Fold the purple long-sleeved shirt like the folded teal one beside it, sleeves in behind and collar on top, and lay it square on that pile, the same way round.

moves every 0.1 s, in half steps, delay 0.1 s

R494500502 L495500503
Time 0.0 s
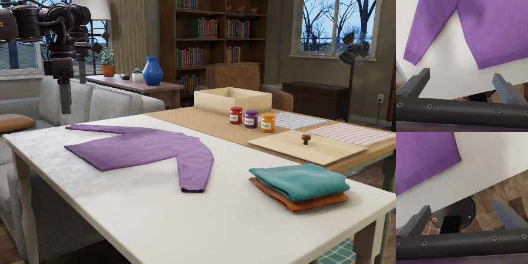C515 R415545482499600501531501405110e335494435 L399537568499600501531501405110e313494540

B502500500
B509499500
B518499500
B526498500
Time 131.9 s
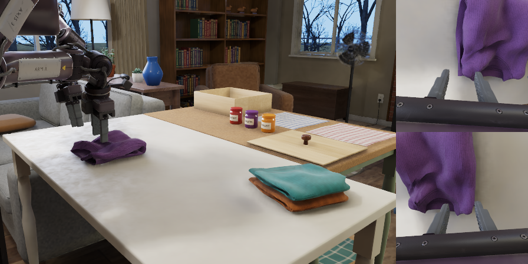C515 R428572507493598519562520424044e394513417 L401571539519598489560480423044e357478612

R505500485 L502502492
R501500494
hold
L499498498
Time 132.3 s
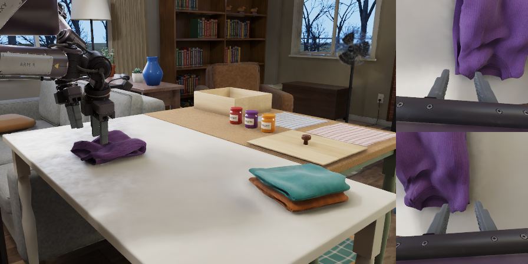C515 R429572504492598520562521425044e386509418 L401572538518598489560480423044e359479612

R499500498500500500495 L499498498498500501496
R497504499 L501504497
R497508502 L502510496
R495514503499500503500 L503514493
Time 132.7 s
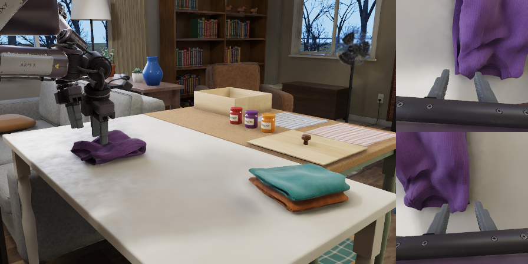C515 R429572504492598520562521425044e386509418 L402572537518598488560479423044e359479612

R496518505498500504500 L506518491
R496520505498500504500 L504522492498500501500
R495524503498498504500 L506524494
R495526503 L504526495498500501500
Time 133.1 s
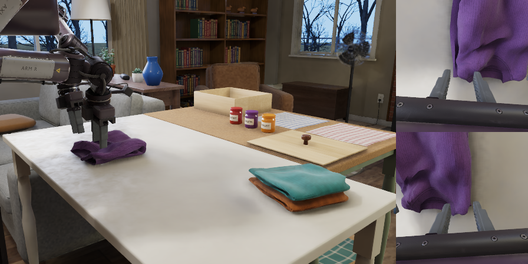C515 R428576505490598519562521424039e384510422 L403577536517598487561479423040e360482611

R497528502498500501500 L501528494
R497530499 L501530497e485524491
R499530498 L501528497
R499528498 L499526498
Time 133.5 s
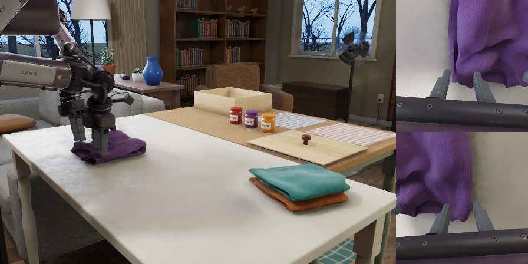C515 R427583506488598518562521425039e381510427 L404583536517598487561479423040e360486609

R499526498 L499524498
R499520498 L499520498
R499516498 L501514497
hold
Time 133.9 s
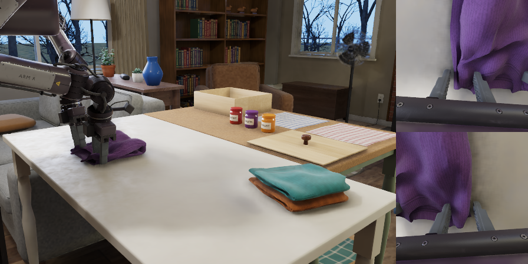C515 R427588506488598518562521424039e377510432 L403588536517598487561479423040e359489608

L499502498
hold
hold
hold
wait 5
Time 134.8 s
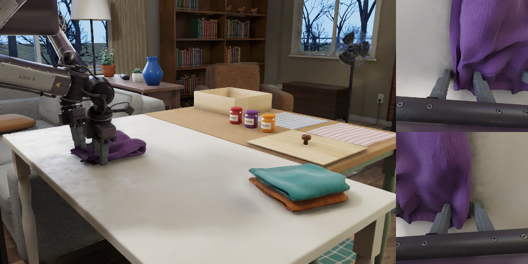C515 R427589506489598517562521424039e377510432 L404589535517598487561479423040e359489607

R499502498501500502500
hold
hold
R499504498500500500497 L499502498500500500497
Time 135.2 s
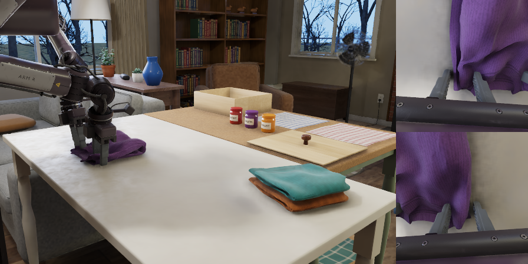C515 R427589506488598518562521424039e376510433 L404589535517598487561479423040e359489607

R499504498500500500496
hold
hold
R499502498500500500497 L499502498500500500497
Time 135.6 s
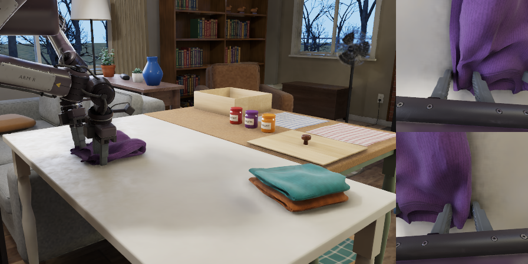C515 R427589506488598517562521424035e377510433 L404589535517598487561479423037e359489607

hold
R499502498500500500497 L497502499500500500497
R499504498
R499504498500500500497 L497502499501500502497
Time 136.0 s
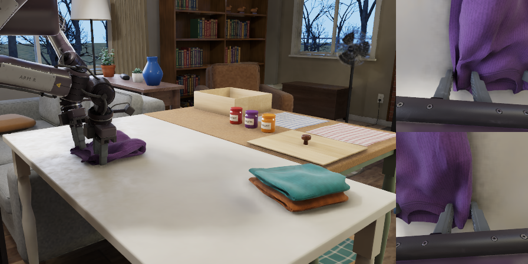C515 R427589506488598517562521424029e377510432 L404589535518597486560478423031e359489607

hold
R499504498500500500497 L500504500501500502497
hold
R501504497500500500497 L498502501500500500497
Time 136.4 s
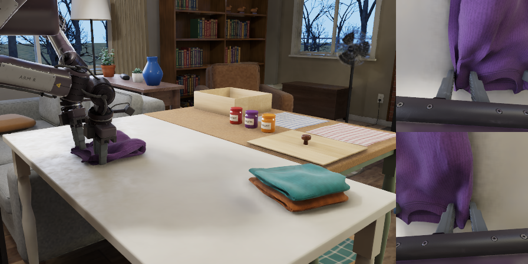C515 R427589506488598517562521424024e377510433 L404589535517598486560478423026e359489607

hold
R499506496499500498497 L497504502503498501497
hold
R501506494499500498497 L498504501501500502497
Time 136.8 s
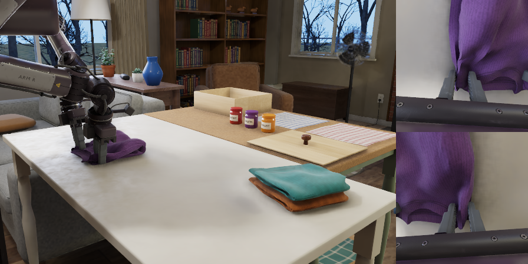C515 R427589506488598518562522425020e376510433 L404589535518597486561478424021e359489607

hold
R501506494499502498497 L497504502501500502497
hold
L498506501503500501497
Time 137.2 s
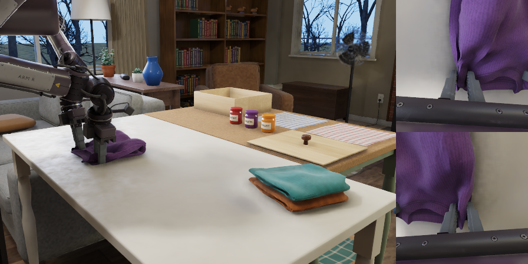C515 R427589507488598518562522425016e376509433 L404589535518597485561478424017e358489608

R503506493498500501497
L498504501501500502497
hold
R501508494 L498504501502500503497
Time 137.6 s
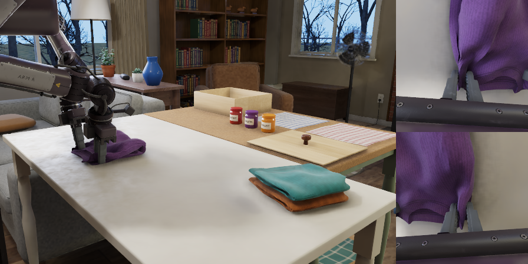C515 R427589507487597518562522425015e375509434 L404589535518597485560477424013e358489607

R499506496
R501506497 L500506500503498501500
R499506498499500498497 L501504497
R497506499499500498496 L501504497501500502497
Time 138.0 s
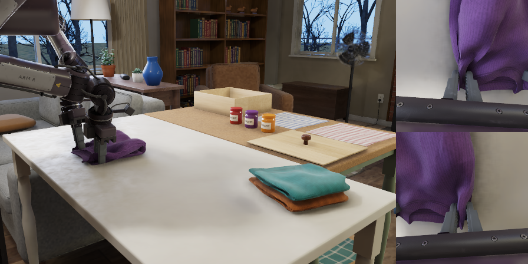C515 R427589507487598518562522425014e376510434 L404589535518597486561478424011e359489607

R497506499499500498508 L502504496
R497506499
R496506501 L502504496
R496504501499500498497 L502502496
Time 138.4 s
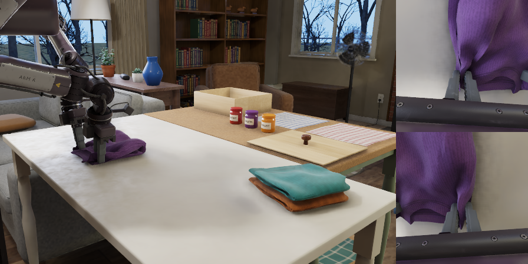C515 R426589507488598518562522425012e377510433 L404589534517598486561478424008e360490607

L502502496
R497506499
L502504496
R499506498
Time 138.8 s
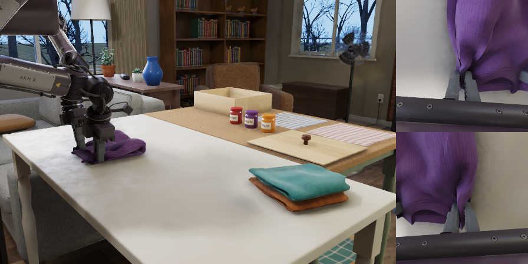C515 R426589508488598518562521425009e378510432 L405589534517598486561479424008e360490607

L501502497
hold
hold
R499506498500500500497 L499502498500500500497
R499506498500500500497
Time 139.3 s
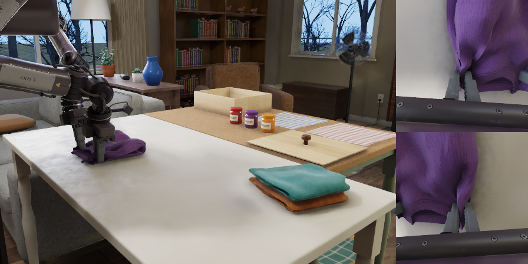C515 R426589508488598518562521425009e378510432 L405589534517598486561479424008e360490607

R499506498498500501497
R499504498500500500497 L501502497
R501498497501500497497 L501494497503500498500
R501488497502500496500 L502486499505500497500
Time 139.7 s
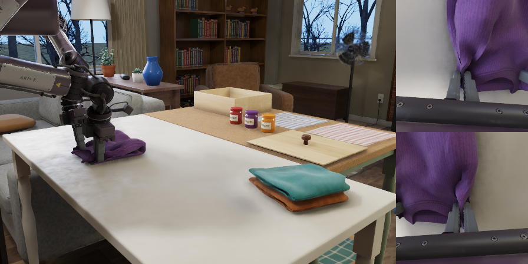C515 R426589508488598518562522425005e378510432 L405589534517598486561478424005e360490607

R502480499504500495500 L503480501506500494500
R503474501504502495500 L506472501507500493497
R505468504506500494500 L504468502507502493500
R507466503506500494500 L507466503506502494500
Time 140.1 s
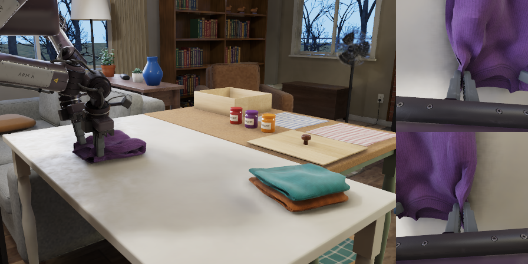C515 R426584508492598520562521425005e379510428 L406584534522597491560479422005e359489607

R508466504504500495500 L508468504506500494500e502488506
R512466507504500495500 L509468506506500494500e504486507
R513468508504500495500 L512468507506500494500e502490506
R510470508504500495500 L510470508504500495500e501490504
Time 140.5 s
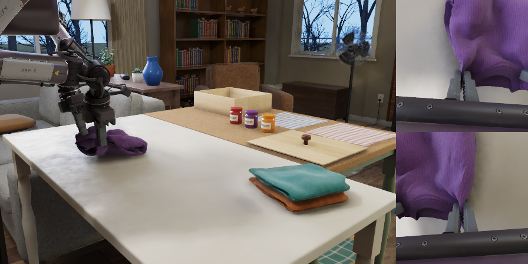C515 R429576510496597524564521426005e386511422 L408576536527596495558480421005e359486609

R510472508 L510474508504500495500
R509480506503500498500 L509478506502500496500
R505488504 L505488504
L500496500502500499500
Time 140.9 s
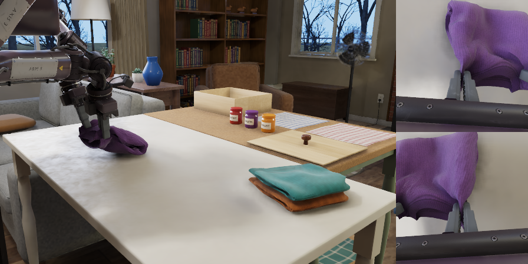C515 R431572512498597526564521426005e391513420 L410571538529596496558480421005e359485610

hold
hold
hold
hold
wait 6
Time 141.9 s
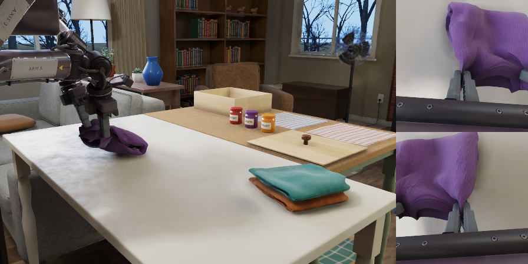C515 R431572512498597526564521426005e391513420 L410571538529596497558480421005e360485609

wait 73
Re522502486
Re526500478
Re532500472
Re536498467
Re541496464
R502498499499500498500e546498460 L501498497
R504492502e558500457 L504492502
R507484500501500497500e543502474 L511486505502498499500
R511476505503500498500e513504498 L513480508502498496500
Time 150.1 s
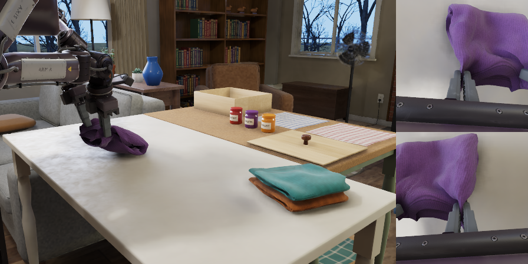C515 R432571512500597525564519426005e399513415 L411570538529596497558480421005e360485610

R510474512503500498500e507510510 L512474511502500496500
R515472516502500496500e508514516 L515472516502500496500
R518470517502500496500e510514519 L518472517504500495500
R523470516e508516523 L523470516505500497500
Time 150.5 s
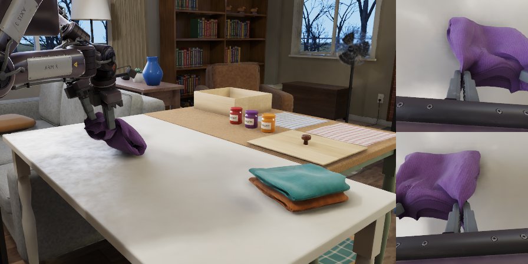C515 R435565515502596527564520426005e401515415 L414565541532595499558479421005e360483610

R523472516502500499500e506516527 L523472516505500497500
R522474515502500499500e502516528 L523474516505500497500
R520476516501500497500e502516528 L519478514505500497500
R516480513e500514526 L516480513505498497500
